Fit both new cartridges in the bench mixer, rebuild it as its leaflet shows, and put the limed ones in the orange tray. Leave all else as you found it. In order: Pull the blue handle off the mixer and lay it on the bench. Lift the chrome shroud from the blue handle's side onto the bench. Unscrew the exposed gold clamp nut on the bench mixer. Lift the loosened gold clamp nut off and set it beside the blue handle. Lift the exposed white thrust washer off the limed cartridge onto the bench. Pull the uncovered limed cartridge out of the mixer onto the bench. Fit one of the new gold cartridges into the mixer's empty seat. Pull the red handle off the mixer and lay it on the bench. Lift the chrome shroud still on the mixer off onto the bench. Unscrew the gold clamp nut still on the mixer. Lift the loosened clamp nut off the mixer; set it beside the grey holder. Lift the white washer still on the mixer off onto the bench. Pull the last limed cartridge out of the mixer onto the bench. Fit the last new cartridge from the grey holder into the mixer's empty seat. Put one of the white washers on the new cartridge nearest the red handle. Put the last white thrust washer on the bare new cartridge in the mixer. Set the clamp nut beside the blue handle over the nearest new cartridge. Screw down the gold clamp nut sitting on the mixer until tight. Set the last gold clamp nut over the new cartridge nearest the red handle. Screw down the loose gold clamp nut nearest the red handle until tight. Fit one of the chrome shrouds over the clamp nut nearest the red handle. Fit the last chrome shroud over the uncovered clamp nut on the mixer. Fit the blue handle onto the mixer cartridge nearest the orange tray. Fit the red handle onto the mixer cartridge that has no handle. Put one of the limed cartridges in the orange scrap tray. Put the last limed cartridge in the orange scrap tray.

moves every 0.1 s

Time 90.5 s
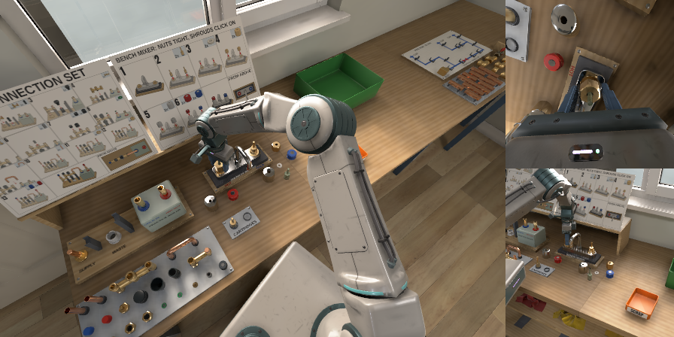C558 R468679365500600500418500557045e528575319 E541558

R499500500500555500500
R500499500500559500500
R501499500500559500500e489492493
R500500500500559500500
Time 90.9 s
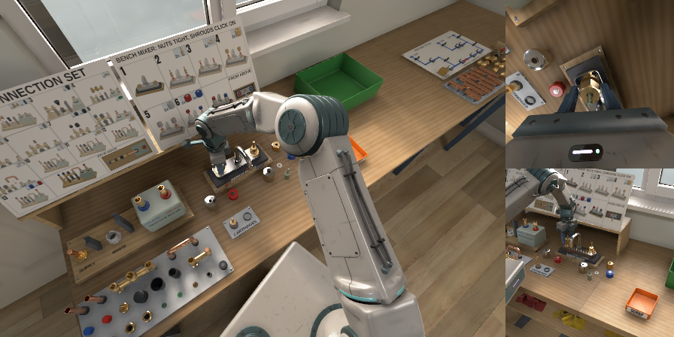C558 R468679365500600500487500599045e522571317 E541558

R501500500499559500500
R500499500499559500500
R500499500500559500500
R500499500500559500500
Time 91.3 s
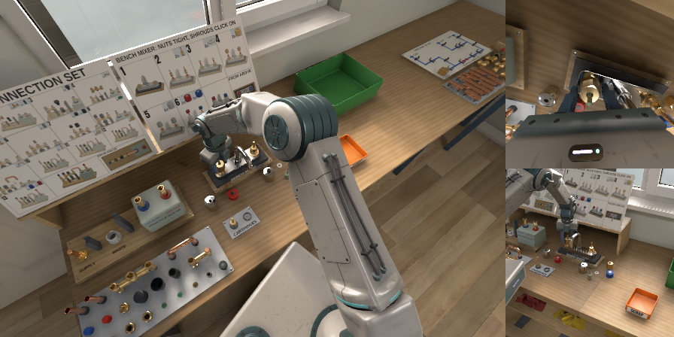C558 R468679365500600500565500576045e516569313 E541558

R500500500500559500500
R501500500500559500500
R500500500500559500500
R500499500500559500500
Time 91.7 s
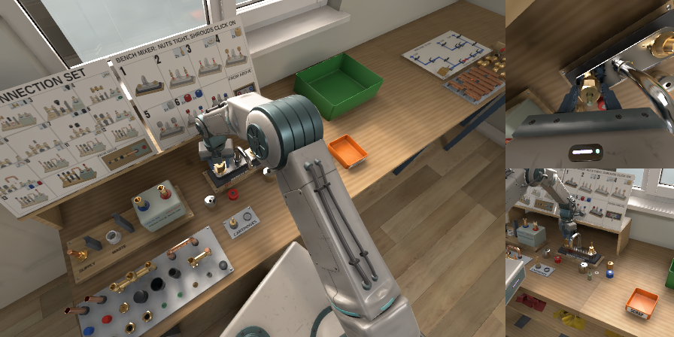C558 R468679365500600500600500503045e509567309 E541558

R500500500500559500500
R500500500500559500500
R500500500500559500500
R500499500500559500500
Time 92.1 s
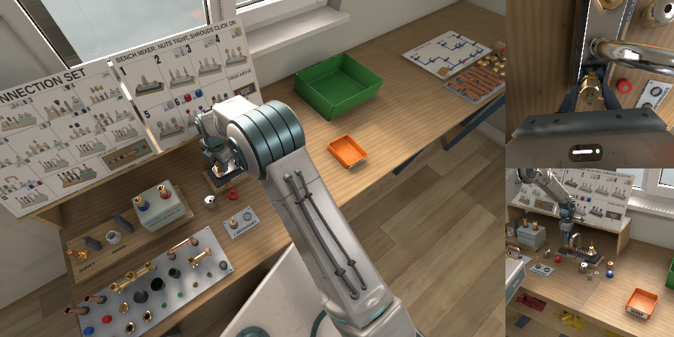C558 R468679365500600500569500427045e502567305 E541558

R501500500500559501500
R501500500500557501500
R501500500500540500500
R500499500500518500500
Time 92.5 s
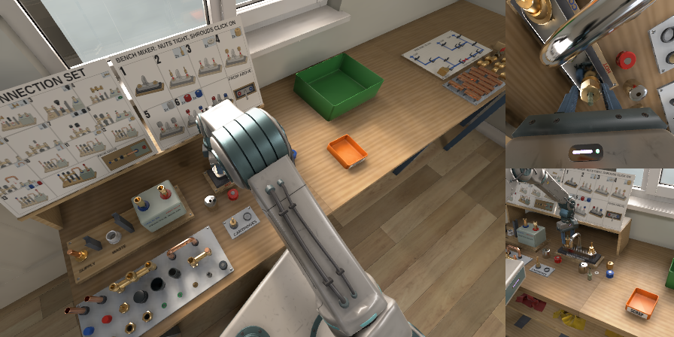C558 R468679365500600500509500400045e497567301 E541558

hold
R501500500500500500460
R500500500500499500460
R500500501500500500490
R500499501501500500490
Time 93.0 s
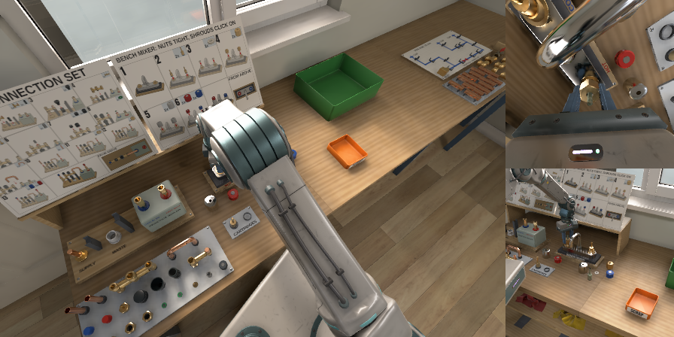C558 R468679364500600499508499400033e496567301 E541558

R500499501500498500490
R500500501500481500500
R500500501501459500500
R500500501500444500500
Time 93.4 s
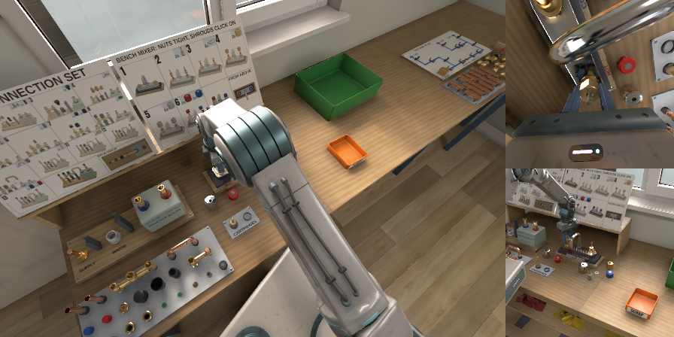C558 R468679364500600500534500406033e499567302 E541558

R500500500500440500500
R500500500501440500500
R500500500501441500500
R500500500501441500500
